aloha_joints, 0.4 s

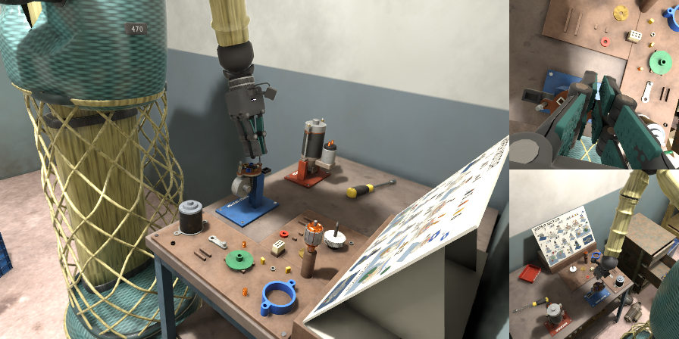R joints 126 -9 39 126 68 39 139, 532 102 191, 35 -1 -94, -1 -100 0, 7. Torso joints 820. Base. Camera 1003 -466 490, -57 69 -43, 75 66 6
[2.201, -0.164, 0.689, 2.193, 1.195, 0.678, 2.419, 0.06, 0.820, 0.000, 0.000, 0.000]

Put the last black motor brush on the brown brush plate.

[2.128, -0.172, 0.762, 2.221, 1.168, 0.787, 2.465, 0.00, 0.820, 0.000, 0.000, 0.000]
